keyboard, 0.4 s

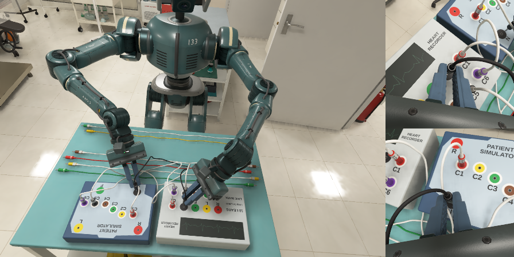R -133 616 356, 29 76 -58, -89 0 -45, 10. L 37 600 300, -59 76 -27, -42 0 91, 11. Base. Camera 708, 6 71 70, 100 -9 0

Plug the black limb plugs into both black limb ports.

R> d1 f10 w1 x10 L> f11 x11
